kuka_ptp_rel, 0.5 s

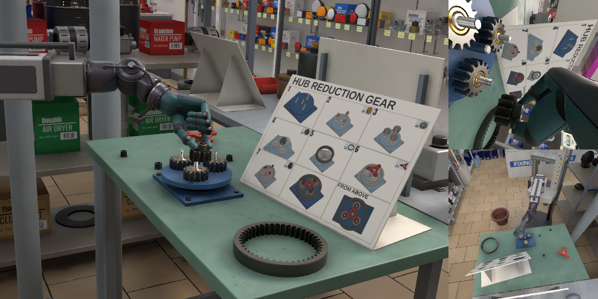R joints -20 90 52 -46 -40 -15, 733 123 137, 50 -67 -55, 80 60 0, 4, tips 15 29 122, 18 63 123, 7 32 70, -8 29 64, -17 31 56. Torso joints 606. Base. Camera 982 -986 480, -17 94 -30, 98 19 5

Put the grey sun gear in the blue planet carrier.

PTP_REL {A1 -6.45, A2 -1.01, A3 -10.4, A4 -0.36, A5 1.70, A6 0.38}
GRIP(0.0)
